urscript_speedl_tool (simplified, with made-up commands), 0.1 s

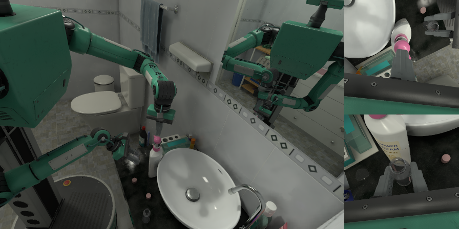R -79 713 582, 74 67 8, 9 1 -100, 30. L 10 555 605, -2 100 -7, -97 0 23, 0. Base. Camera 852, 8 60 80, 99 -13 0

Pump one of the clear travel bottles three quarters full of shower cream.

right: speedl(in_tool([0.115, -0.163, 0.008, 0.62, -0.06, -0.57]), a=5)
right: rq_move(199)
left: speedl(in_tool([0.000, 0.000, 0.000, 0.00, 0.00, 0.00]), a=5)
left: rq_move(255)
set_base([0.000, 0.000, 0.00])
